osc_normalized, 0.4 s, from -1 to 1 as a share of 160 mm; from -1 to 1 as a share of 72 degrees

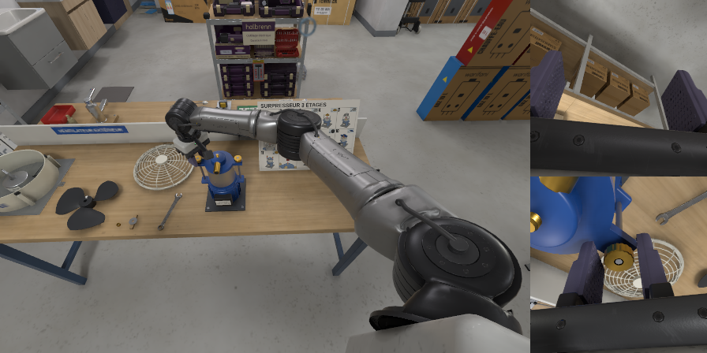R 640 -420 235, 0 0 -100, 17 99 0, 34. L 580 193 589, 1 -2 -100, -56 -83 1, 94. Base. Head -62 52. Camera 195 -66 803, 29 -54 -79, -88 -47 0

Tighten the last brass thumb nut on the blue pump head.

[0.000, 0.000, 0.000, -0.001, 0.000, 0.017, 1.00, 0.000, 0.000, 0.000, 0.000, 0.000, 0.000, -1.00, 0.000, 0.000, 0.000, 0.000, 0.000]
